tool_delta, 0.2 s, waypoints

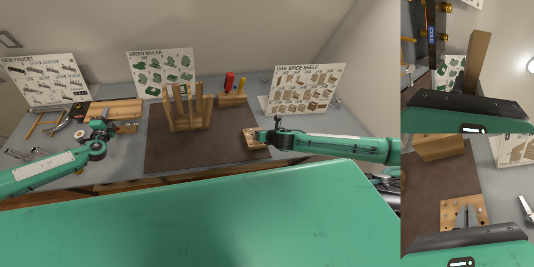R 330 640 403, -9 74 66, 99 1 13, 6. L -447 497 430, -14 1 99, 1 -100 1, 18. Base. Head -9 58. Camera 707, 0 85 52, 100 0 0

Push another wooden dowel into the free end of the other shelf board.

R500500500500500500494 L500501500500500500482 B500500500
